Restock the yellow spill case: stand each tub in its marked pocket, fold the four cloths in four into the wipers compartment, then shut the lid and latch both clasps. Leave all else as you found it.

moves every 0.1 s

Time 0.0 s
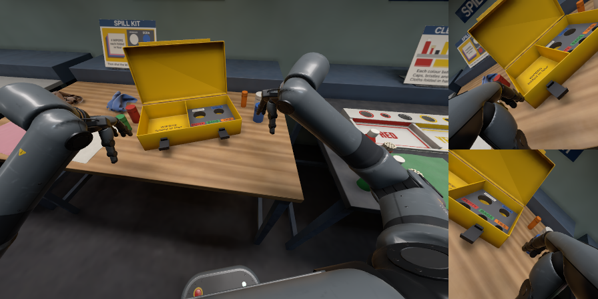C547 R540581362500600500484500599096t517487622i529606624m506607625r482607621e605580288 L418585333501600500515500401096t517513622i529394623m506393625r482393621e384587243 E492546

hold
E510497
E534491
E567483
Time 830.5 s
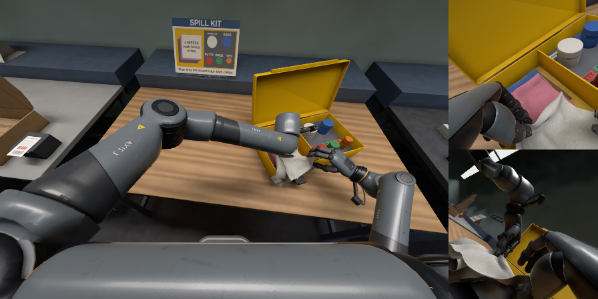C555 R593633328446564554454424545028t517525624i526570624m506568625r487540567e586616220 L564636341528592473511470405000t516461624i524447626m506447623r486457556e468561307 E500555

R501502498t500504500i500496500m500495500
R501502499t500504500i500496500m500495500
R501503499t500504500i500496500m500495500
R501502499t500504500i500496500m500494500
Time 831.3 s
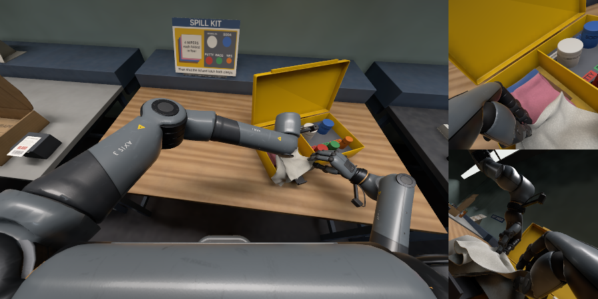C555 R594635327446564554454424545007t517535624i525561624m506555625r487540567e586616220 L564636341528592473511470405000t516461624i524447626m506447623r486457556e468561307 E500555

Rt500504500i500496500m500494499
R499500500t500504500i500496500m500495500
Rt500505500i500496500m500496500
Rt500506500i500495500
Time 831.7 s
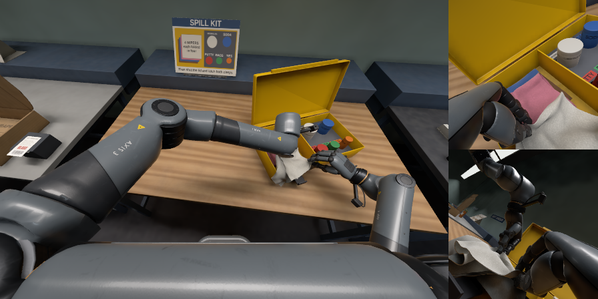C555 R594635327446564554454424545000t517537624i524557625m506550626r487540567e585616220 L564636341528592473511470405000t516461624i524447626m506447623r486457556e468561307 E500555

Rt500507499i499494500
Rt500502499i499493500m500497499
Ri499492498
Rt501512497i500494498m500494497r500500499
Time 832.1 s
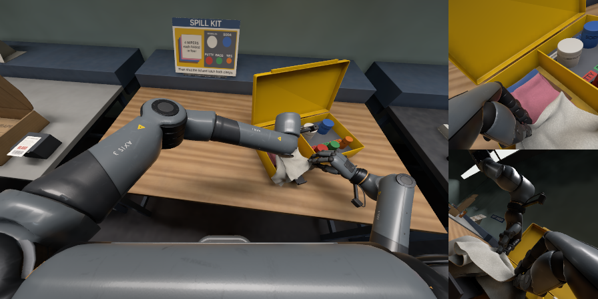C555 R594635327446564554454424545000t517536625i524552625m506550626r487540567e585616220 L564636341528592473511470405000t516461624i524447626m506447623r486457556e468561307 E500555

Rt502520494i499494497m500491495r500500497
Rt502525492i499492496m500489494
Rt503525491i499491496r500500497
Rr500500497
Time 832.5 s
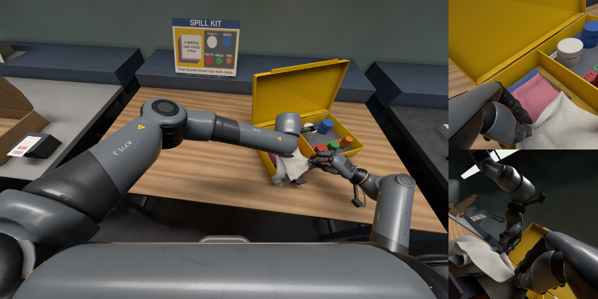C555 R594635327446564554454424545000t516537625i524551625m506550626r487540563e585616220 L564636341528592473511470405000t516461624i524447626m506447623r486457556e468561307 E500555

Rr500500497
Rr500500497
Rr500500497
R500498500 L500497499
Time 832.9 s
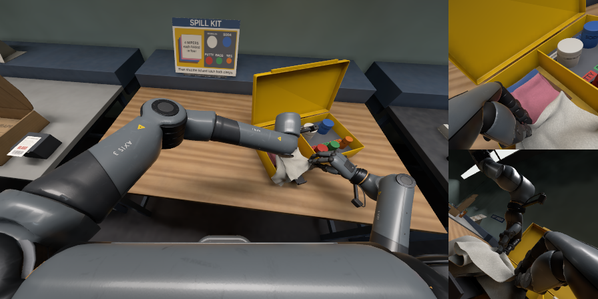C555 R594635327446564554454424545000t516537625i524551625m506550626r487540560e585616220 L564636341528592473510470405000t516461624i524447626m506447623r486457556e468561307 E500555

R500494500r500501498 L500493498e500492502
R500489499r500501498 L501489497
R500487498e504496495 L501487495
R500486498r500501499 L501486494
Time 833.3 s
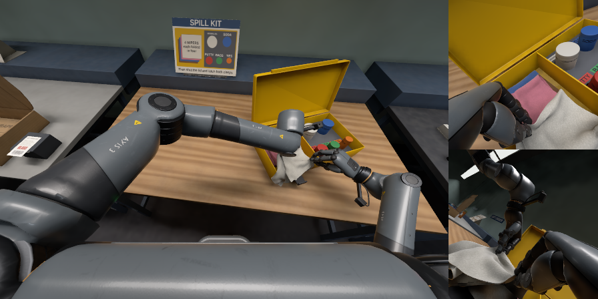C555 R594631327446564554454424545000t516537625i524551625m506550626r487541557e586615219 L565632339528592473511470405000t516461624i524447626m506447623r486457556e467558308 E500555

R501486498 L501486495
R501487498r500501499 L502486495
R500487498r500501499 L502486495
R500486498 L502486494501501500500
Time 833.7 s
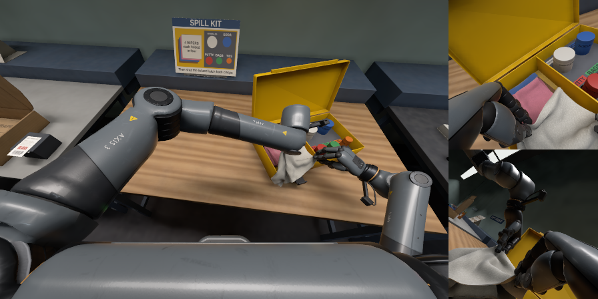C555 R594625326446565554454424545000t516537625i524551625m506550626r486543556e587614217 L565626337528592474510470405000t516461624i524447626m506447623r486457556e467555308 E500555

R500486498 L501487494
R500486498500501500500 L501487493501500500500
R500486498 L502487492502500501500
R501487497 L503488491503500501500
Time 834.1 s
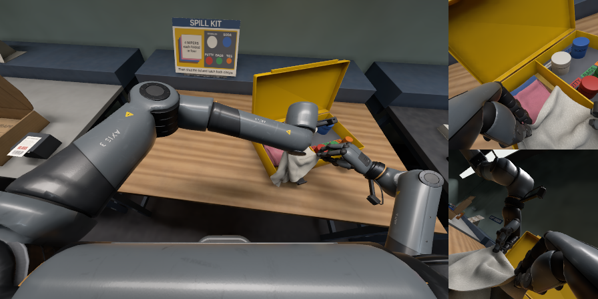C555 R595619325446565554454424546000t516537625i524551625m506550626r486543556e588614216 L566620334527593476510473404000t516461624i524447626m506447623r486457556e466552309 E500555

R501487497500501500500 L503489490503500501500
R500485497499501499500 L503488489504500501500
R500484497499502499500 L504486487505500501500
R500482496 L504485485505500502500
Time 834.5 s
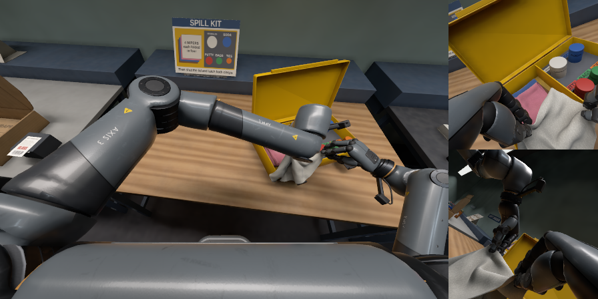C555 R595612324448566555455425548000t516537625i524551625m506550626r486543556e589613213 L568615329525595482511479403000t516461624i524447626m506447623r486457556e467549309 E500555

R501481495500502500500 L505485483505500502500e509486498
R501480496499502500500 L505485483506500502500
R501480496499502499500 L505485483506500502500
R501484497 L504487487505500502500
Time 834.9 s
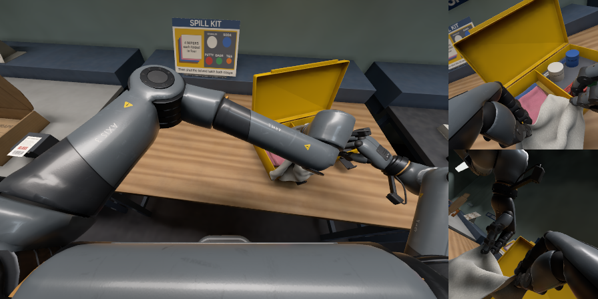C555 R596604322451567555455426550000t516537625i524551625m506550626r486543556e590611211 L570608322523597490511488401000t516461624i524447626m506447623r486457556e471544308 E500555

R500489498500501500500 L503490491503500501500
R500494499500501500500 L501495495
hold
hold
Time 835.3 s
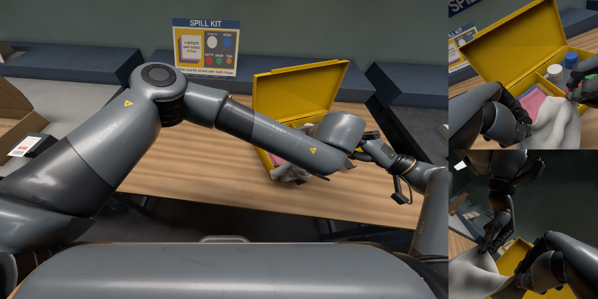C555 R596602321451567556456426550000t516537625i524551625m506550626r486543556e591611211 L570607320522597492512489401000t516461624i524447626m506447623r486457556e473543307 E500555

L500500500
L500500500501500500500
Lt502484494i499512496m500504498r500500501
R500499500 L500499500t501493497i500503498m500498500r500501503
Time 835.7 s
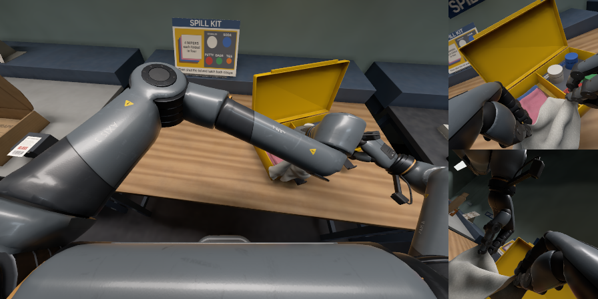C555 R596602321451567556456426550000t516537625i524551625m506550626r486543556e591611211 L570607321522597493512490401000t516461624i524447626m506447623r486457556e473543307 E500555

R500498500 L500498500t501507499i501490500m500488501r500500506
R500497500 L500498500t500515500i501489499m500484502r500502509
L499498500t500517501i502484499m500486501
R499498499 L499498500t500510501i501490500m500493501r500501504
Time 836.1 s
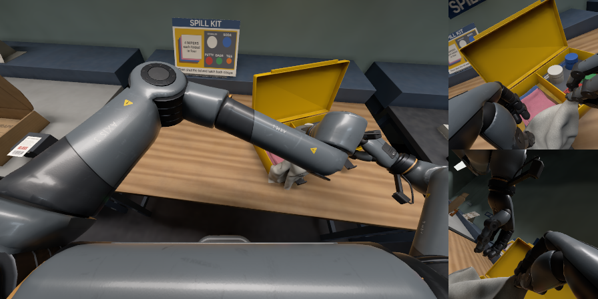C555 R596601321451567556456426550000t516537625i524551625m506550626r486543556e591611211 L570606321522597493512490401022t517473623i525436625m506432625r487460565e473543307 E500555

R499498499 L499498499m500498500
R500497500 L498497499
R500495500 L497494499
R500492500 L494490499
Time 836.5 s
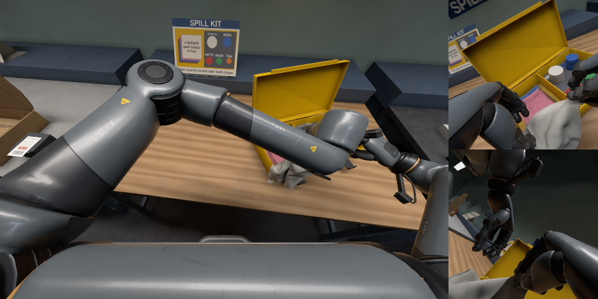C555 R596599321451567556456426550000t516537625i524551625m506550626r486543556e591610211 L569604320522597493512490401030t517477624i526430625m506430625r487460566e472542307 E500555

R499490500 L491487498
R499488500 L489486497
R500488500 L487487498500501501500
R500488501500501500500 L486489499501501501500
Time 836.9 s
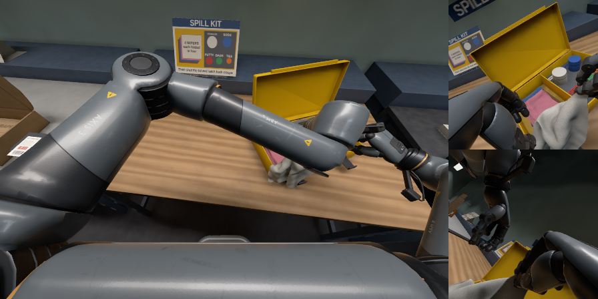C555 R596594321451567556456426550000t516537625i524551625m506550626r486543556e593610211 L564598319521597493511491401030t517477624i526430625m506430625r487460566e467539309 E500555

R500489501 L484492502502501502500
R500489501499501500500 L482495504503502502500e487491502
R501489502499502500500 L479498506504502502500
R501489503500502500500e506496499 L473499507506503503500
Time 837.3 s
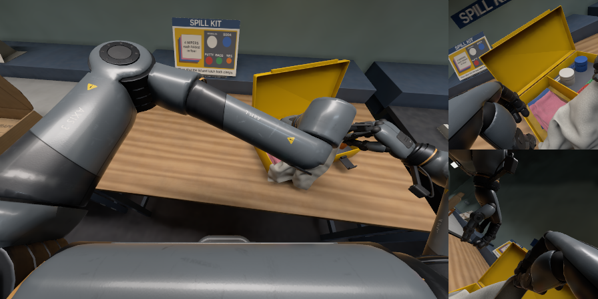C555 R596589322452567556457426552000t516537625i524551625m506550626r486543556e595609212 L556596321519598498508496400030t517477624i526430625m506430625r487460566e460536310 E500555

R501488503500502499500 L467499509507504504500
R501485503500503499500 L463499511508505505500
R502482505500504499500 L461499512508505506500
R503478507499505500500 L460499512508504505500e466490498
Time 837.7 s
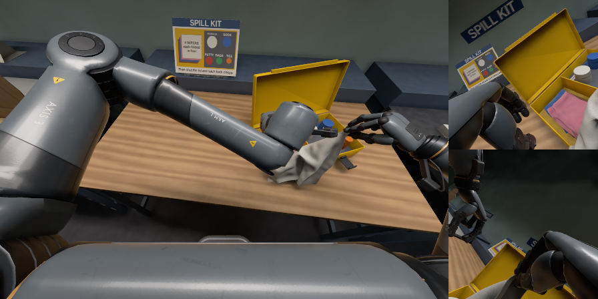C555 R597583324456568558458427554000t516537625i524551625m506550626r486543556e598607212 L539596326512599509501509400030t517477624i526430625m506430625r487460566e447533311 E500555

R504474508499506500500 L460499512508505505500e464489496
R504472508499506499500 L459499512509506504500e462490493
R503472508499507499500 L459500512508506503500e458494491
R502472509499507499500 L459500512507507501500e455497487
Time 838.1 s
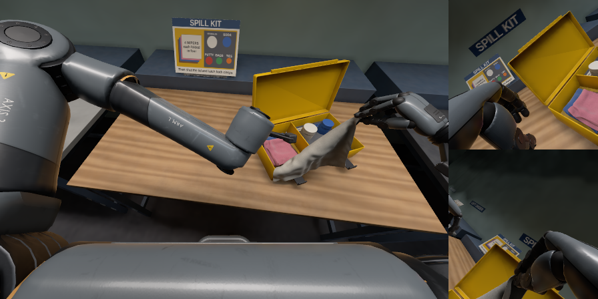C555 R599572327461570560463428559000t516537625i524551625m506550626r486543556e604603215 L524595331508598519493520402030t517477624i526430625m506430625r487460566e430529308 E500555

R501472509499506499500 L458500513507508500500e450498482
R500472509499506499500 L457500514507509498500e445501475
R499472508499506499500 L459500514506510495500e444505469
R498471508500506499500 L461500513504511493500
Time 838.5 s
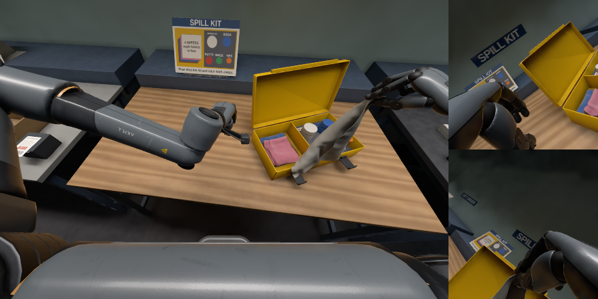C555 R600559332468572562468430564000t516537625i524551625m506550626r486543556e611597218 L504595338517595528479531407030t517477624i526430625m506430625r487460566e407530297 E500555

R497472508500506499500 L463500512504512492500
R497472509499506500500 L464501512504512492500
R496473509499506500500 L466501512503512492500
R496474508499506500500 L467500513503512491500
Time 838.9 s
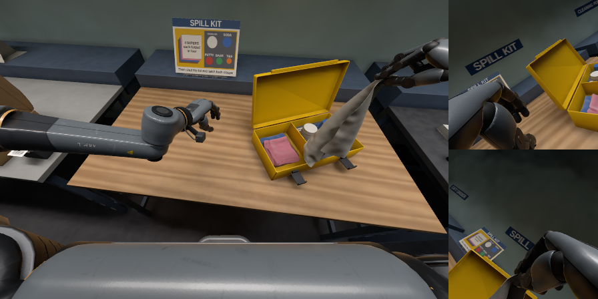C555 R599548335473573563472431567000t516537625i524551625m506550626r486543556e617590223 L491595342530591528468538413030t517477624i526430625m506430625r487460566e388534279 E500555

R496475507500505499500 L468499512503512491500
R496479507500504499500 L472500510502510492500
R497482506500504500500 L477500509502508493500
R498483506499504500500m500489494 L481500509502508494500
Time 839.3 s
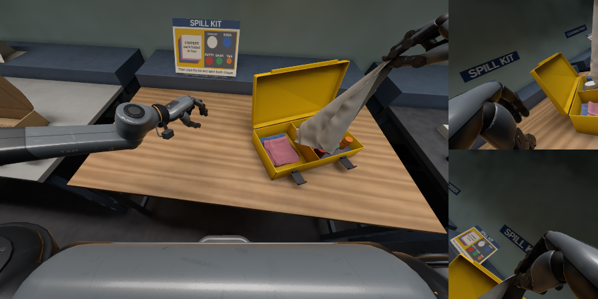C555 R597538338479573564477432570000t516537625i524551625m506550626r486543556e622583228 L478595346546585526459546421030t517477624i526430625m506430625r487460566e380539265 E500555

R498484505499503500500 L483501507501507495500
R497484505500503500500 L484501506501505496500
R497485504500503499500 L485500506501504497500
R498486504500503499500 L488500505501504497500
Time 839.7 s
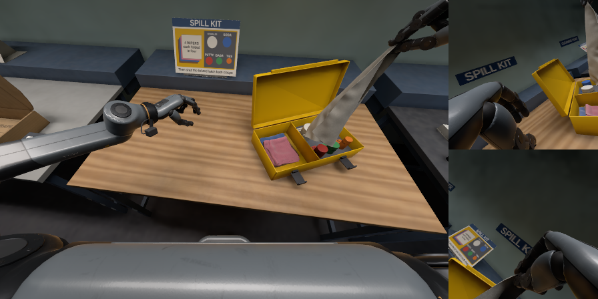C555 R596531340482574564479433571000t516537625i524551625m506550626r486543556e625577231 L472596349552582523455549425030t517477624i526430625m506430625r487460566e377552258 E500555

R499490503 L491500504
L496500502500501498500
L500499500
L500500500500500500500
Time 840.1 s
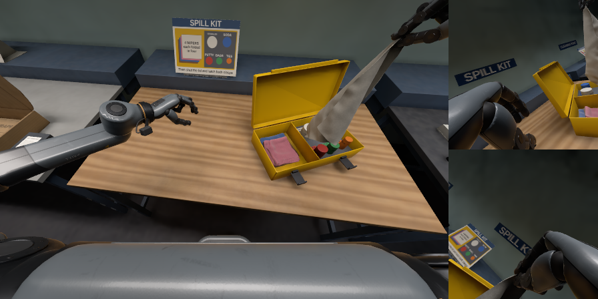C555 R596529341483574565480433572000t516537625i524551625m506550626r486543556e626575233 L470596349554581522455550426030t517477624i526430625m506430625r487460566e376558255 E500555

hold
hold
hold
hold
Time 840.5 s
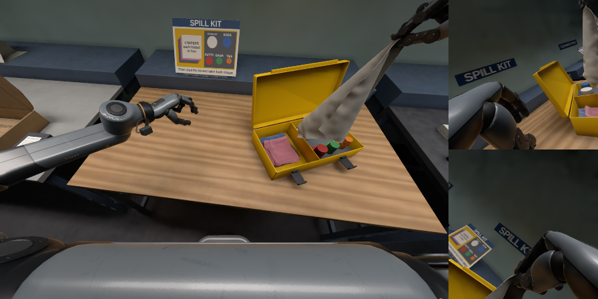C555 R596529341483574565480433571000t516537625i524551625m506550626r486543556e626575232 L470596349554581522455550426030t517477624i526430625m506430625r487460566e376557256 E500555

hold
hold
Ri499491496
hold
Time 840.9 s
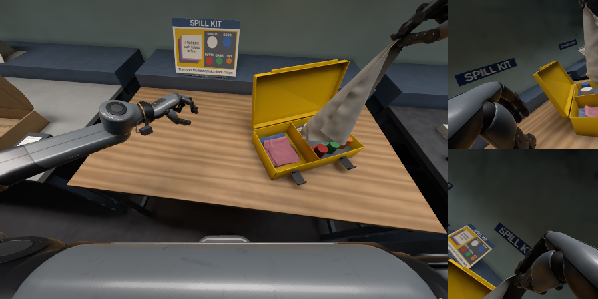C555 R596529341483574565480433571000t516537625i524551625m506550626r486543556e626575233 L470596349554581522455550426030t517477624i526430625m506430625r487460566e376557256 E500555

Rt503525491
hold
hold
hold
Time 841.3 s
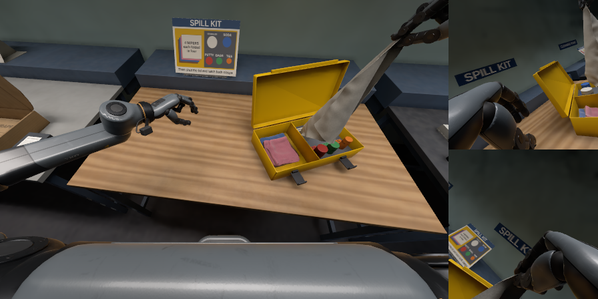C555 R596529341483574565480433571000t516537625i524551625m506550626r486543556e626575233 L470596349554581522455550426030t517477624i526430625m506430625r487460566e376557256 E500555

hold
hold
hold
hold
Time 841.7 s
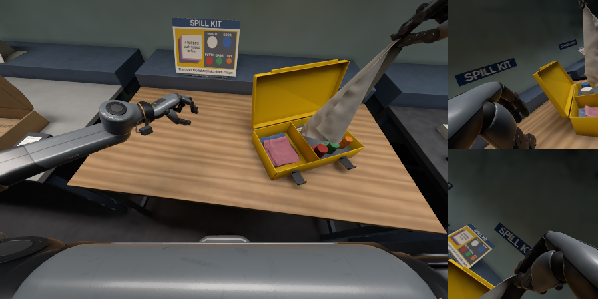C555 R596529341483574565480433571000t516537625i524551625m506550626r486543556e626575233 L470596349554581522455550426030t517477624i526430625m506430625r487460566e376557256 E500555

hold
hold
hold
hold
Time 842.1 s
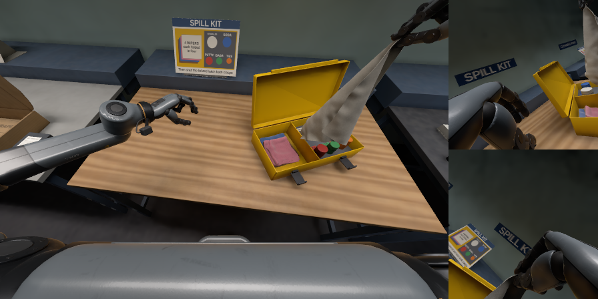C555 R596529341483574565480433571000t516537625i524551625m506550626r486543556e626575233 L470596349554581522455550426030t517477624i526430625m506430625r487460566e376557256 E500555

hold
hold
hold
hold
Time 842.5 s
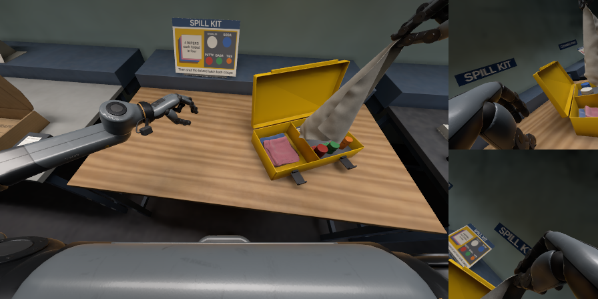C555 R596529341483574565480433571000t516537625i524551625m506550626r486543556e626575233 L470596349554581522455550426030t517477624i526430625m506430625r487460566e376557256 E500555

hold
hold
hold
hold
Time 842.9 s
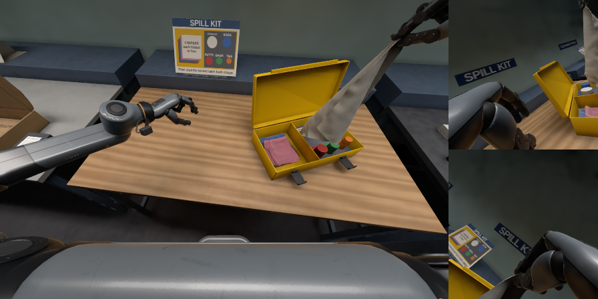C555 R596529341483574565480433571000t516537625i524551625m506550626r486543556e626575233 L470596349554581522455550426030t517477624i526430625m506430625r487460566e376557256 E500555

hold
hold
hold
hold
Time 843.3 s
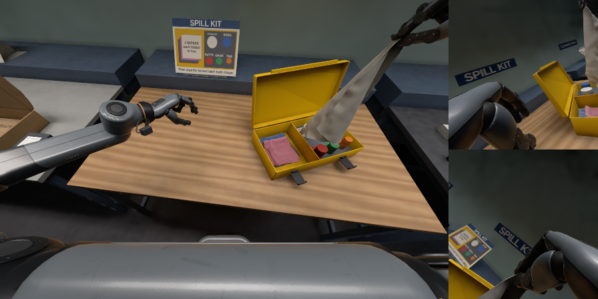C555 R596529341483574565480433571000t516537625i524551625m506550626r486543556e626575233 L470596349554581522455550426030t517477624i526430625m506430625r487460566e376557256 E500555

hold
hold
hold
hold
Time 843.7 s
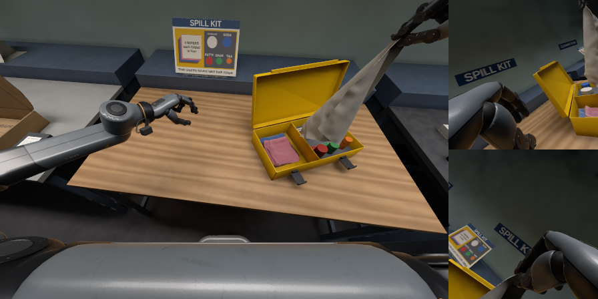C555 R596529341483574565480433571000t516537625i524551625m506550626r486543556e626575233 L470596349554581522455550426030t517477624i526430625m506430625r487460566e376557256 E500555

hold
hold
hold
hold
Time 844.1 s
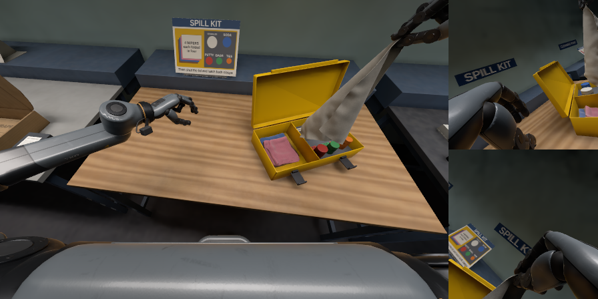C555 R596529341483574565480433571000t516537625i524551625m506550626r486543556e626575233 L470596349554581522455550426030t517477624i526430625m506430625r487460566e376557256 E500555

hold
hold
R497500501 L498500500500499498500
R493500502499499500500 L496500500499499497500
R489500502499498500500 L493501500498498495500
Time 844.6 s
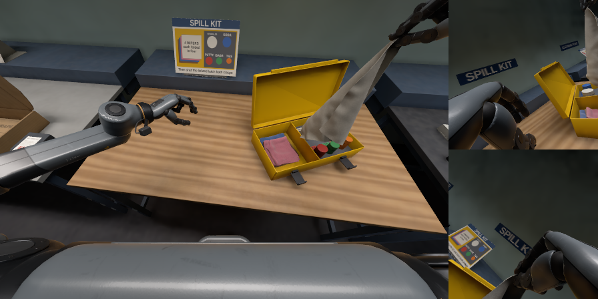C555 R594529342482575564480433572000t516537625i524551625m506550626r486543556e626574233 L469596349555580522456551426030t517477624i526430625m506430625r487460566e376559254 E500555

R487500502500497500500 L490502501497497493500
R484499503500496500500 L489503501497497492500
R481499504500495500500 L489502501497497491500
R478500505501495500500 L489501501497497491500
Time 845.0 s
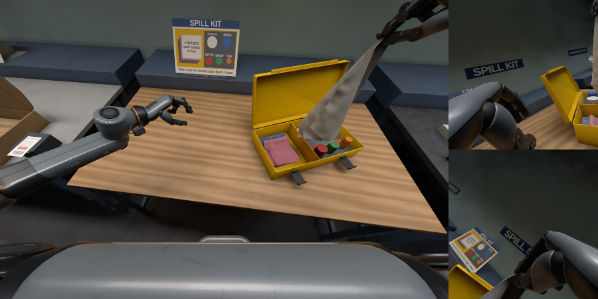C555 R587529343479575563475434571000t516537625i524551625m506550626r486543556e626572235 L465596350563574521466552422030t517477624i526430625m506430625r487460566e376566249 E500555

R475501506500495500500e503490505 L489502500498496491500
R471500506500494500500e504487506 L489502501498496492500
R468499506500493501500 L489502501497497492500
R467500507500492501500 L489502501497497492500
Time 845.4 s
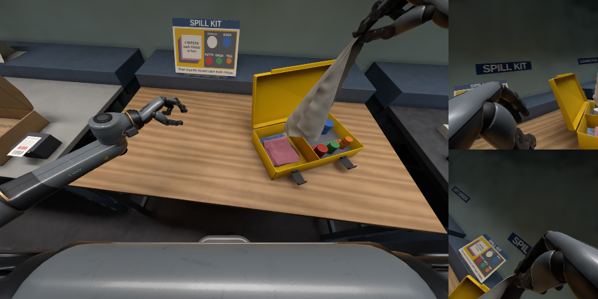C555 R575529345473575561469434568000t516538625i524551625m506550626r486543556e628567238 L461596350571567522476552418030t517477624i526430625m506430625r487460566e378573244 E500555

R467500508500492500500 L489502501497497491500
R467500508500492500500 L490502500497497491500
R466500507501492501500 L490502500497497492500
R466500507501492501500 L489502500497496492500
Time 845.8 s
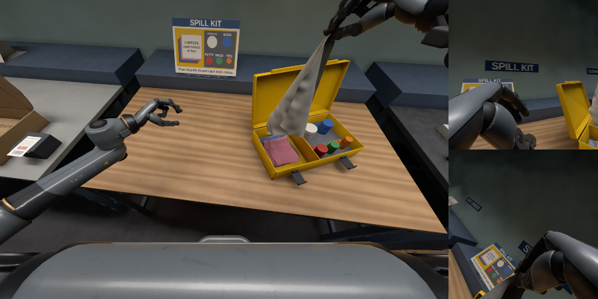C555 R560529349466575557462433564000t516538625i524551625m506550626r486543556e629559244 L457597350578558523487551415030t517477624i526430625m506430625r487460566e379579240 E500555

R466500508500492500500 L489502501497496491500
R465500509500492500500 L490502501497497491500
R466501509500492501500 L490502500497497492500
R467501509500492501500 L489502501498497492500
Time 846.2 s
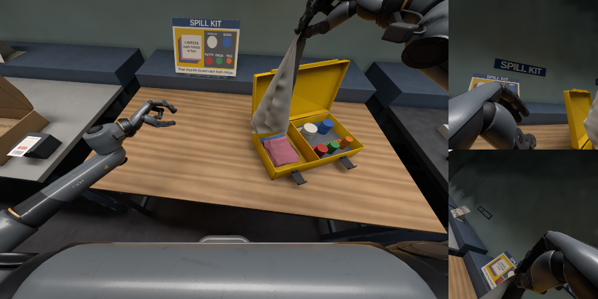C555 R546529352460575553455434560000t516538625i524551625m506550626r486543556e628549251 L453597351583550524497549413030t517477624i526430625m506430625r487460566e381584236 E500555

R467501509501492501500 L490502500498497492500
R467502510501492501500 L490501500497497492500
R467503511500491500500 L490502501497497491500
R466503511500491500500 L490502501497497491500
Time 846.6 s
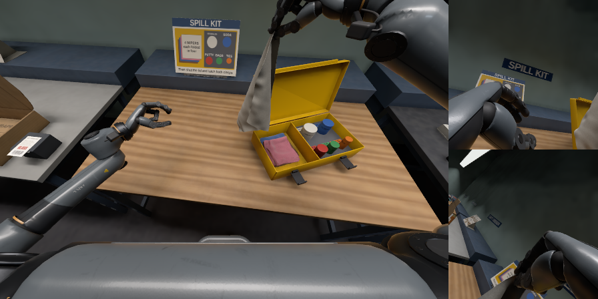C555 R530531356453575547447434553000t516538625i524551625m506550626r486543556e624549264 L448597351588539527508544411030t517477624i526430625m506430625r487460566e384588233 E500555

R466504511501491500500 L490502501497497491500
R466504511501491500500 L490502500497496492500
R467504510500492501500 L490502500497496492500
R469505510500492501500 L490502500497497492500
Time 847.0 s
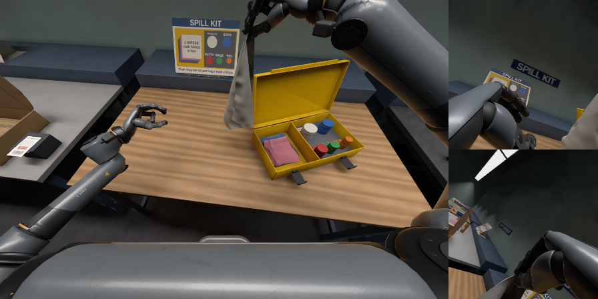C555 R515532361447575541441434546000t516538625i524551625m506550626r486543556e616554279 L444598351591529530518539409030t517477624i526430625m506430625r487460566e386591230 E500555

R471505511500492500500 L490502500497497491500
R472505511500492500500 L490502500498497491500
R473504510500493501500 L490502500498497492500
R474504509500493501500 L490502500497497492500
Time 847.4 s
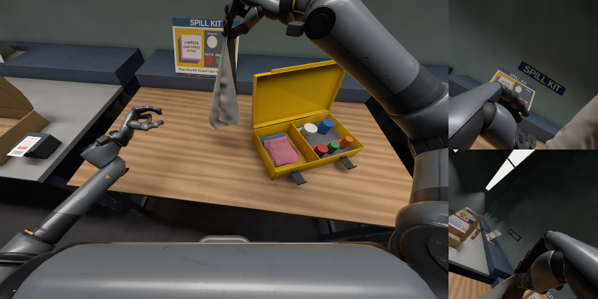C555 R502535365443575534436434539000t516538625i524550625m506550626r486543556e607556289 L439598351593518533526532409030t517477624i526430625m506430625r487460566e389594227 E500555

R474504509501493500500 L491502500497497492500e508509495
R474505510501493500500 L493501500498497494500
R475505510500493500500 L496500500499498496500
R475504510500493500500
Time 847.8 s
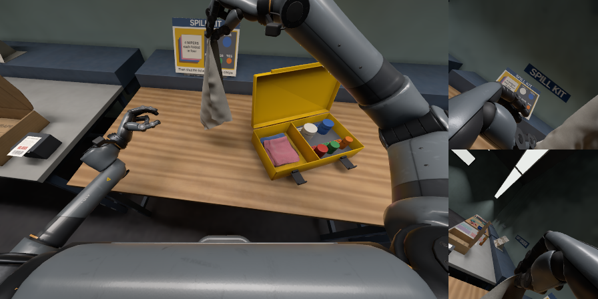C555 R491537369439575527432434531000t516538625i524550625m506550626r486543556e598558298 L436598352592511537533526409030t517477624i526430625m506430625r487460566e391597225 E500555

R477504510500494500500
R479504508500494501500 L500500500
R481503506500495501500
R485502506500496500500
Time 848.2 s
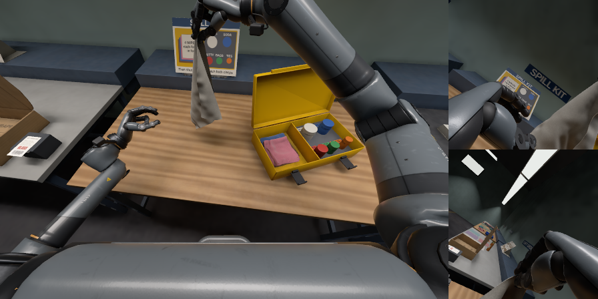C555 R481539373437574522430433525000t516538625i524550625m506550626r486543556e588558303 L436598352592510537533526409030t517477624i526430625m506430625r487460566e391597225 E500555

R488501505501497500500
R491501503501498500500
R494501502500498500500
R497500501
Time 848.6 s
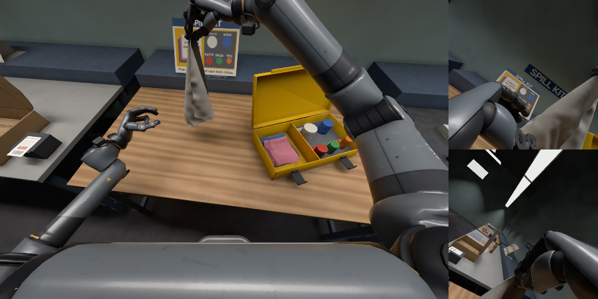C555 R477540374436575519429433521000t516538625i524550625m506550626r486543556e583558305 L436598352592511537533526409030t517477624i526430625m506430625r487460566e391597225 E500555

hold
hold
hold
hold
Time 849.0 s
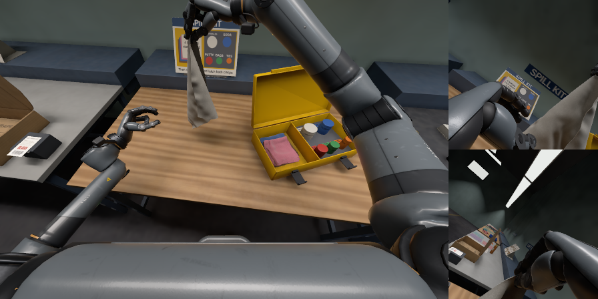C555 R477539375436574519429433521000t516538625i524550625m506550626r486543556e583558305 L436598352592511537533526409030t517477624i526430625m506430625r487460566e391597225 E500555

hold
hold
hold
hold
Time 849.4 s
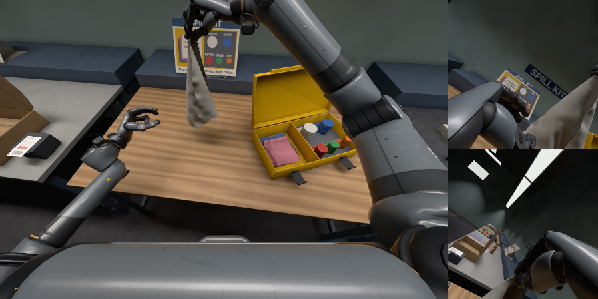C555 R477539375436574519429433521000t516538625i524550625m506550626r486543556e583558305 L436598352592511537533526409030t517477624i526430625m506430625r487460566e391597225 E500555

hold
hold
Ri499491496
hold
